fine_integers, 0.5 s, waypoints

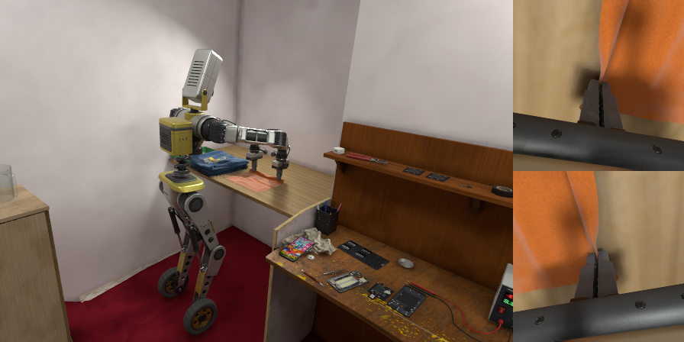R 533 -165 855, 1 5 -100, 99 11 1, 2. L 508 48 855, 1 -5 -100, -99 -11 -1, 2. Base. Camera -729 -1417 1492, 62 72 -32, 77 -63 6
53299,-16451,85470,-20753,-23213,-623,222,50775,4771,85463,23227,-20702,671,225,0,0,0

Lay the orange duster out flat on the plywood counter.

44006,-17507,90358,-21398,-24005,-2781,117,41572,3764,90326,24066,-21561,2597,111,0,1,-1
